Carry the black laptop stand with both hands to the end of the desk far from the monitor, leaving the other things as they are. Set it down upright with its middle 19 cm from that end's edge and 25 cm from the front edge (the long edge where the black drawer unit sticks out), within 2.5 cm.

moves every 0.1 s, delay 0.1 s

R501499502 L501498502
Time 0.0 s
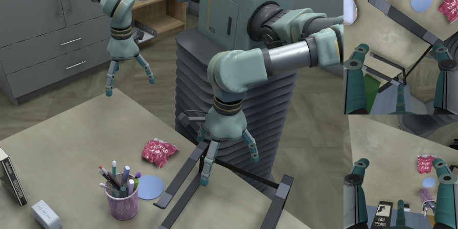C539 R464647473500600500548500412142t500418647i571541647m429541647e443595540 L528646388500600500452500588142t500582647i571459647m429459647e596567393

hold
L502498502500498500500
L504498502501496500500
L507498502502492499500e501496502
R500498501 L510497502504488499500e502495503
L513496502505484499500e504492505
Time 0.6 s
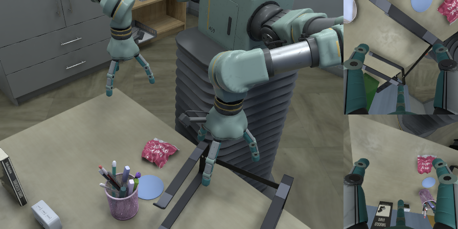C539 R464647473500600500548500412142t500418647i571541647m429541647e443595540 L530646388500600501448499585142t500582647i571459647m429459647e597567394

L516496503506479498500e507493505
L519495504507475498500e509492506
L521494504509471498500e511492507
L523493504510467498500e514491509
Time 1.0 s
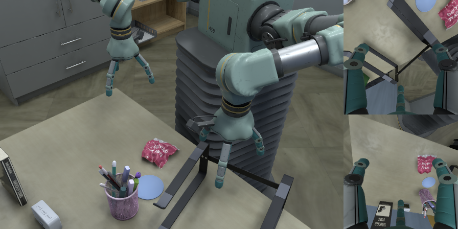C539 R464647473500600500548500412142t500418647i571541647m429541647e443595540 L534645388501600507433495574142t500582647i571459647m429459647e600565395

L524492505511464498500e516491510
L525491505512460497500e518491511
L526490506514457497500e520492512
L526489505515454497500e523492514
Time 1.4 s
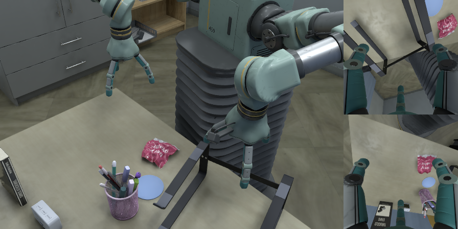C539 R464647473500600500548500412142t500418647i571541647m429541647e443595540 L542643390498598520408490538142t500582647i571459647m429459647e608562399

L525488505517451498500e525494515
L525487504519449498500e527496516
L524487504521447498500e529498516
L523486502523445498500
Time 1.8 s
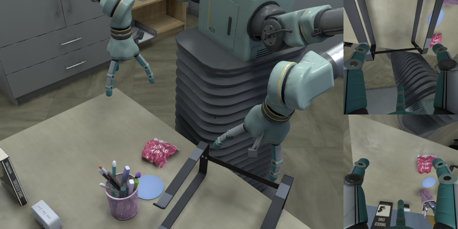C539 R464647473500600500548500412142t500418647i571541647m429541647e443595540 L548640391488594532401490492142t500582647i571459647m429459647e615560403

L522486501525445499500
L521486498527444500500
L521486496530445501500e534510518
L521487493532445502500e534513518
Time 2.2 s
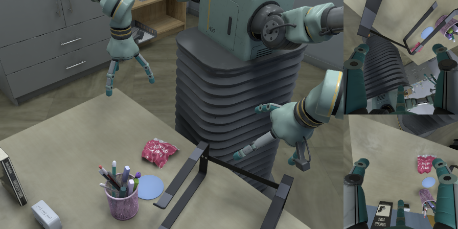C539 R464647473500600500548500412142t500418647i571541647m429541647e443595540 L554636391466584542423501436142t500582647i571459647m429459647e625560409

L521488491534447503500e535517518
L522489489535449504500e534519518
L522490487537451506500e532521518
L523492485538453507500e530523517
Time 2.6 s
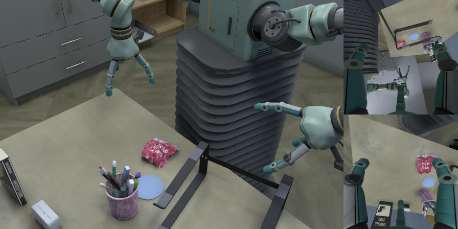C539 R464647473500600500548500412142t500418647i571541647m429541647e443595540 L561632388436566540476533409142t500582647i571459647m429459647e639566417

L523495483539456508500e528524516
L524497482539459509500e527525516
L524500483538463511500e525526515
L525502483537466511500e522527513
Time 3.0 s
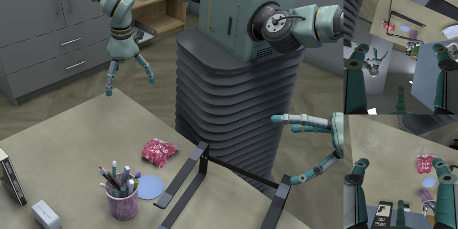C539 R464647473500600500548500412142t500418647i571541647m429541647e443595540 L567630382415545527513568428142t500582647i571459647m429459647e648573423

L524504484535469512500e520526513
L524506484533473512500e517526511
L522508485531476512500e515524510
L521509487528479511500e513523509
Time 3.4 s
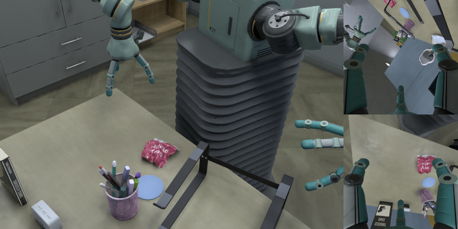C539 R464647473500600500548500412142t500418647i571541647m429541647e443595540 L574631375404526510521591465142t500582647i571459647m429459647e654581427

L519509489525482510500e511520508
L516508491522485509500e509518507
L514507493518488508500e507515505
L511506495514490507500e505513503
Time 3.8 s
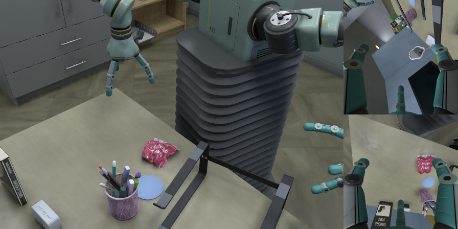C539 R464647473500600500548500412142t500418647i571541647m429541647e443595540 L579633371401516498516598492142t500582647i571459647m429459647e657585429

L508504497510493505500e503508502
L505503498507495503500e502506501
hold
hold
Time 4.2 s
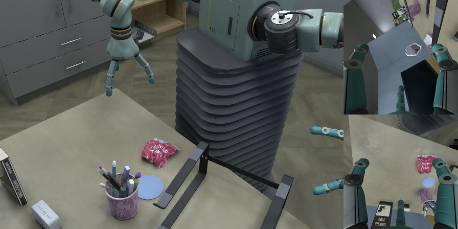C539 R464647473500600500548500412142t500418647i571541647m429541647e443595540 L582635369401510491510599507142t500582647i571459647m429459647e659589430

hold
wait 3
L501497503
L501496503
hold
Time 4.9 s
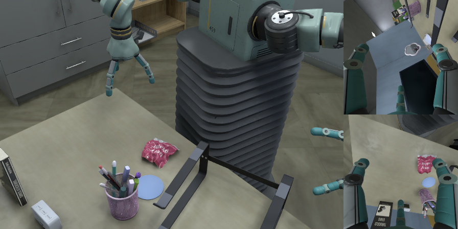C539 R464647473500600500548500412142t500418647i571541647m429541647e443595540 L582636369401510490509599508142t500582647i571459647m429459647e659589430

hold
L500498502
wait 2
R503499499498500499500t500507500i494496500m506496500 L501499502t500492500i493504500m507504500
R505500496496500497500t500512500i490494500m510494500 L501500502t500488500i489506500m511506500
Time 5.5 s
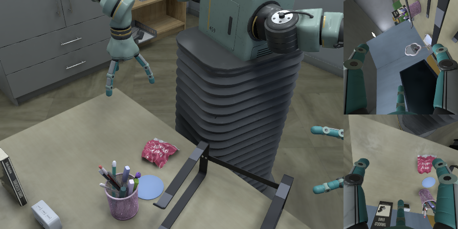C539 R464647473500600500548500412142t500418647i571541647m429541647e443595540 L582635370401510490509599508142t500582647i571459647m429459647e659588431

R509501492493500495500t500511500i490494500m510494500 L502502502t500489500i490506500m510506500
R512502488490500493500t500509499i491495499m509495499 L503503502t500491500i491505500m509505500
R516503484487500491500t500506500i491495500m509495500 L503506502t500494500i490506500m510506500
R520504479484500489500t500505500i490495500m510495500 L503508502t500495500i490506500m510506500
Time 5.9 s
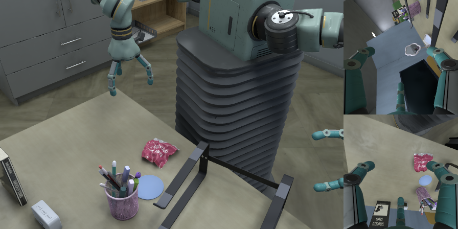C539 R466647470505600493548491413118t500432647i558533647m442533647e442601540 L583636370401510490509599508118t500568647i558466647m442466647e659589431

R523505476482500488500t500506500i490494500m510494500 L504511502t500495500i491505500m509505500
R525506473480500487500t500507500i490494500m510494500 L504513501t500493500i490506500m510506500
R526507472480499486500t500508500i490494500m510494500 L504516501t500492500i490506500m510506500
R526508471479499485500t500508500i490494500m510494500 L503517502t500492500i490506500m510506500
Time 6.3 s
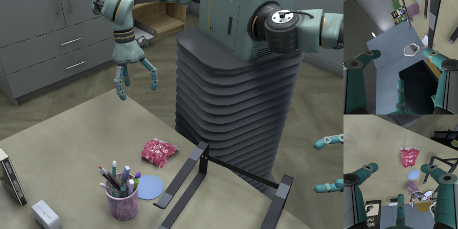C539 R474649461517595474545469416095t500440647i546527647m454527647e442613541 L584640370401510490509599508095t500560647i546473647m454473647e659592430

R527509471479499485500t500508500i490494500m510494500 L503518502t500492500i490506500m510506500
R527510470479500486500t500508500i490494500m510494500 L503519502t500492500i490506500m510506500
R527511470479500486500t500509500i495498500m505498500 L502521502t500491500i495503500m505503500
R527511469479500486500t500511500i496498500m504498500 L502522501t500490500i496502500m504502500
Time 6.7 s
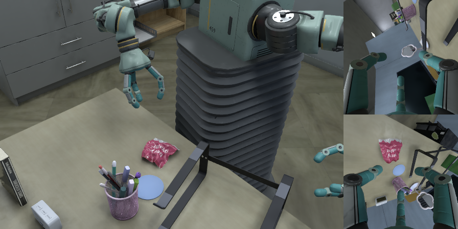C539 R481652452530585457540448425074t500448647i536521647m464521647e444626541 L585645370401510490509599508074t500552647i536479647m464479647e659594429

R527512469479500486500t500512500 L501522501t500488500
R528512469480500486500t500503500i493496499m507496499 L500522501t500497499i493504498m507504498
R527513470480500486500t500509497i484491495m516491495 L498522501t500490497i485509495m515509495
R527514470479500486500t500503499i497498499m503498499 L497522501t500497499i497502499m503502499
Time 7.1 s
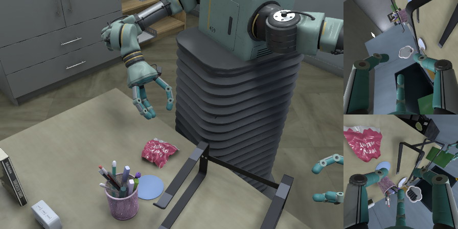C539 R490655441542568440531427439060t500460647i532519647m468519647e450643539 L585652370401510490509599508059t500540647i532482647m468482647e658599426

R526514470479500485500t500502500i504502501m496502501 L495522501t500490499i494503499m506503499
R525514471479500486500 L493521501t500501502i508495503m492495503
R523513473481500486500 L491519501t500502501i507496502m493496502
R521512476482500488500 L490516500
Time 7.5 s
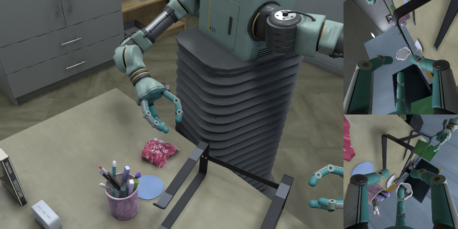C539 R498659431551547428519412457054t500463646i529517646m470517646e462660538 L584660370401510490509599508044t500533646i525486645m475486645e656604423

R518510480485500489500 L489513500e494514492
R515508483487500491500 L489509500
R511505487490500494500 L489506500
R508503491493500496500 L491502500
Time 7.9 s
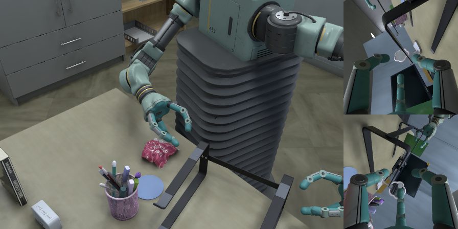C539 R504663423555527421508404473057t500463646i531518647m469518647e473671536 L580665369401510490509599508057t500537646i532482647m468482647e655607421

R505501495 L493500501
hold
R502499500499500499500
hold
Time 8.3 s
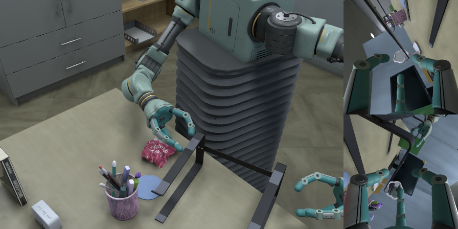C539 R506664421556520420505402479057t500463646i531518647m469518647e477674534 L578666369401510490509599508057t500537646i532482647m468482647e654608420

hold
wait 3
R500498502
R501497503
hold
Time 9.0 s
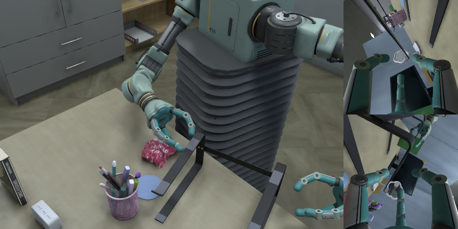C539 R506664421556519420504402479057t500463646i531518647m469518647e477675534 L578666369401510490509599508057t500537646i532482647m468482647e654608420

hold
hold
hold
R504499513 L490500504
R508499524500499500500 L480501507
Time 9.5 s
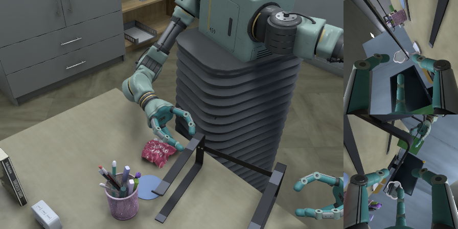C539 R506663421556520420504402479057t500463646i531518647m469518647e477675535 L578666369401510490509599508057t500537646i532482647m468482647e654608420

R514501530500498500500 L468502509
R516502527499497500500t500504500i496498500m504498500 L462503509t500496500i496502500m504502500
R519504515499496500500i496497500 L462504506t500495500
R518505504t500504500i495497500m505497500 L465505504i495503500m505503500
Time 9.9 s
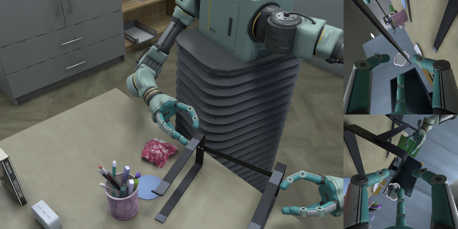C539 R511664429558519421505402480052t500465646i529517647m471517647e478678541 L567667372401510490509599508052t500534646i529483647m471483647e652610418

R517505495500497500500t500504500i495497500m504497500 L471504501t500495500i495503500m505503500
R515505491t500504500i495498500m504497500 L476503501t500495500i496503500m504503500
R511503492t500504500i495497500m505497500 L483501500i495503500m505503500
R507501494t500504500 L489501501t500495500i496502500m504502500
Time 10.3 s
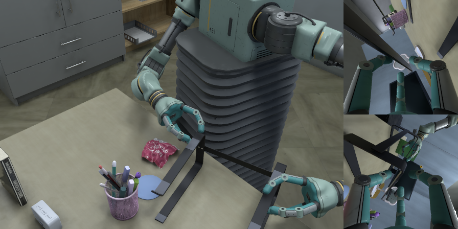C539 R515666427560519423505402480042t500469646i524514647m475514647e480679540 L559669372401510490509599508041t500529646i525486647m475486647e650611415

R504500497t500504500 Lt500498500i496502499m504502499
Rt500504500 L498499501t500491497i489506495m511506495
Rt500502500i496498499m504498499 Lt500498500i497502499m503502499
Rt500506498i490494496m510494496 L500498501t500494498i493504497m507504497
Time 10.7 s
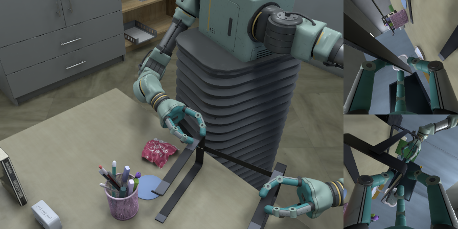C539 R517666426560519423505402480034t500474646i521512647m479512647e481679538 L557669372401510490509599508023t500522645i516491644m484491644e649612413

Rt500504500i496498500m504498500 Lt500499502i501500503m499500503
Ri497499501m503499501 Lt500498501i500500502m500500502
Rt500502501i499500502m501500502 Lt500498501i500500502m500500502
Rt500503501i497498501m503498501 Lt500496501i497502501m503502501
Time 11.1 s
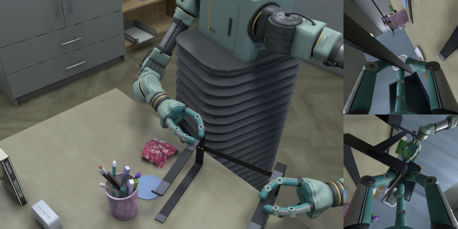C539 R517666426560519423505402480023t500479646i516510647m484510647e481679538 L557669372401510490509599508023t500520646i517491646m483491646e649612413

Rt500504500i496497500m504497500 Lt500496500i496502500m504502500
Rt500504500i496497500m504497500 Lt500495500i496502500m504502500
Rt500505500i495497500m505497500 Lt500495500i495503500m505503500
Rt500504500i495497500m505498500 Lt500495500
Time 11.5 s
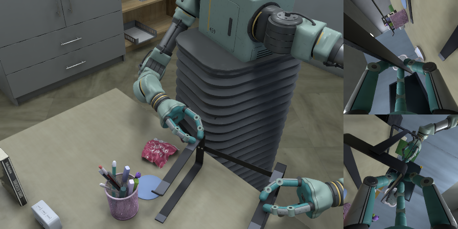C539 R517666426560519423505402480013t500483646i512506647m488507647e481679538 L557669372401510490509599508012t500514647i512493647m488493647e649612413

Rt500504500i495497500m505497500 Lt500495500i496502500m504502500
Rt500505500i495497500m505497500 Lt500499500i495503500m505503500
Rt500499500i495497499m505497499 Li495503500m505503500
Rt500505497i492496495m508495495 Li495503499m500501499
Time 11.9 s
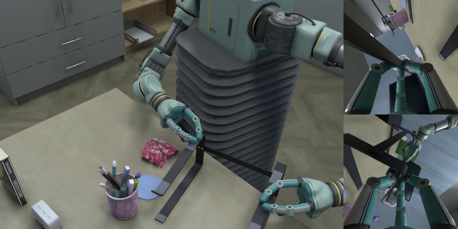C539 R516666426560519423505402480005t500486647i508504648m492505648e481679538 L557669372401510490509599508006t500513647i509495647m491495647e649612413

Rt500515492i481489486m519489486 Lt500492496i493505495m507505495
Rt500524485i472484475m527484476 Lt500482491i483511487m518511487
Rt500524485i471484474m528483474 Lt500475484i474516477m528516477
R500498502t500524485i471483474 Lt500474483i473517475m528517475
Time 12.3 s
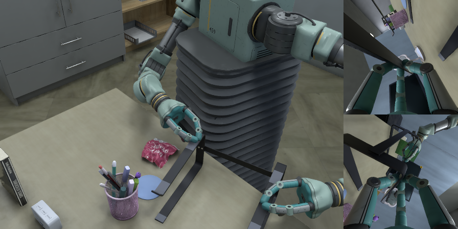C539 R517666426560519423505402480001t500488646i506503646m495504646e481679538 L557669372401510490509599508000t500511646i505496646m494496645e648612413

R500495502 L501495501t500475484i472517475
R500492502 L501491501i473517475
R500486502 L501485501
R500480502 L501479501m527516476
R500476503 L501475502
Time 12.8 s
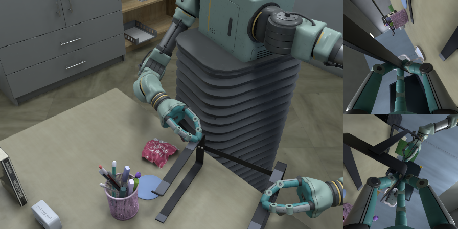C539 R517665426560519423505402480001t500488646i506503646m495504646e481678537 L557668372401510490510599508000t500510646i505496645m495496645e649611414

R500474503 L501474502
R500476502 L501477501
R499481502e495492493 L501481501e504496505
R500488502e498493497
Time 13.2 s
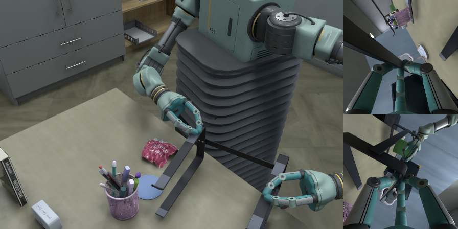C539 R517658426560519423505402480001t500488646i506503646m495504646e478676535 L557661372401511490510599508000t500510646i505496645m495496645e651607416

R500492502e499495498 L500491501
Re499497499
L501496501
R500498502500500500500
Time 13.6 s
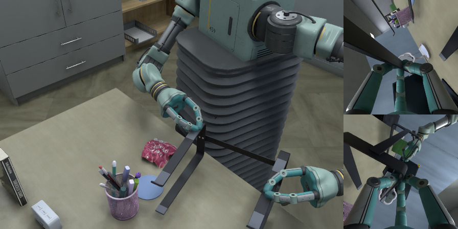C539 R517656426560519423505402480001t500488646i506503646m495504646e478675535 L557659372401511490510599508000t500510646i505496645m495496645e652607417

hold
R500496502 L501496501
R501491502 L501491501
R501484502 L502484501
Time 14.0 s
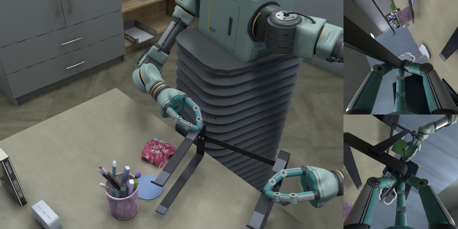C539 R517656426560519423505402480001t500488646i506503646m495504646e478675535 L557659372401510490510599508000t500510646i505496645m495496645e652607417

R501474502 L502474501
R501465501 L503465500
R501455501 L502455500
R500446502 L501446501
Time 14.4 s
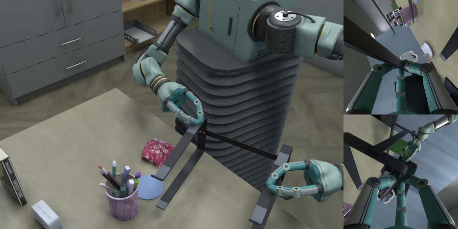C539 R517649425560519423505402480001t500488646i506503646m495504646e477673533 L557652371401510490510599509000t500510646i505496645m495496645e653604419

R497438503 L499437502
R495432505 L496431504e506467516
R489429508 L490428507
R482430512 L482429511
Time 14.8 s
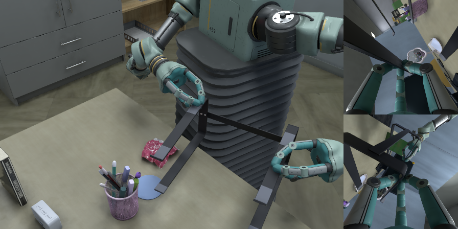C539 R516628426560519423505402480001t500488646i506503646m495504646e470661525 L556631372401511490510599509000t500510646i505496645m495496645e656591425

R471437518500501500500 L471436516499501501500
R460447524 L460447522
R451464530500502500500 L449463527499502501500
R445478534500502500500 L442478530500502501500
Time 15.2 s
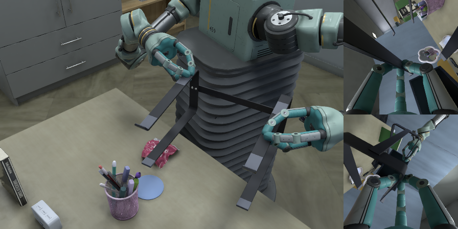C539 R507613430560519422505402480001t500488646i506503646m495504646e463652524 L547615376401510490510599508000t500510646i505496645m495496645e655585426

R443489537500503500500 L438489532500503500500
R443494539500504500500 L436494532500504500500
R444497540500504500500 L436496533500505500500
R445498541500505500500 L436497533500505500500
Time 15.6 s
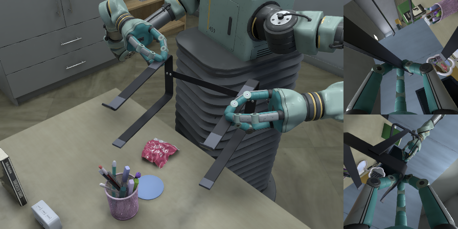C539 R488609443557519420503402480001t500488646i506503646m495504646e454649538 L526612387401510494510599508000t500510646i505496645m495496645e648590415

R446498542500505501500 L436497534499505500500
R446498543500506501500 L436497535499505500500
R447498544500506501500 L436497535499506501500
R448498544500506500500 L436498536499506500500
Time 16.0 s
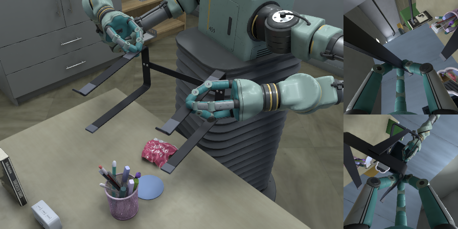C539 R471609455552519417503402480001t500488646i506503646m495504646e449648552 L506612397401510500510599508000t500510646i505496646m495496645e635602401

R448499545500506500500 L436498536499506500500
R449500545500506500500 L437499537499505500500
R449502545500505500500 L438501538499505500500
R450504545500505500500 L439503538499505501500
